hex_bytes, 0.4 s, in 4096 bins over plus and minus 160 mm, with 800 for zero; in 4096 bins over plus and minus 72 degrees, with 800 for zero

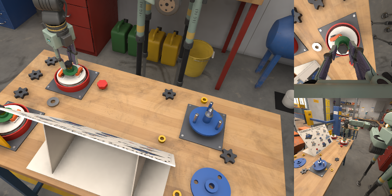R -269 575 629, 0 100 0, 64 0 77, 35. Camera 680, 4 78 63, 100 -5 0

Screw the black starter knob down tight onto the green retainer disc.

80080080080180324EB5D
